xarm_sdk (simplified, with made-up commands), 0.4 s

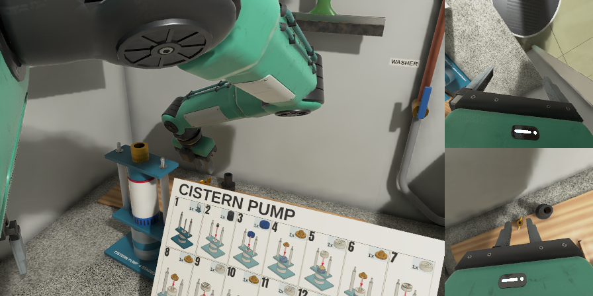R 675 -485 862, 24 -36 -90, -83 -56 0, 34. L 347 3 942, 0 0 -100, 0 100 0, 110. Base. Camera -203 -198 1402, 83 -32 -46, -36 -93 0
right.set_servo_cartesian([674.7, -485.5, 862.0, 179.8, -25.5, -56.0])
right.set_gripper_position(259)
left.set_servo_cartesian([347.2, 2.7, 942.1, 179.9, -0.1, -180.0])
left.set_gripper_position(850)
base.move(0.0, 0.0, 0.0)

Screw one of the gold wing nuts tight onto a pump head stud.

right.set_servo_cartesian([677.5, -488.2, 842.8, 180.1, -26.1, -56.2])
left.set_servo_cartesian([346.9, 2.7, 942.1, 179.9, -0.1, -180.0])
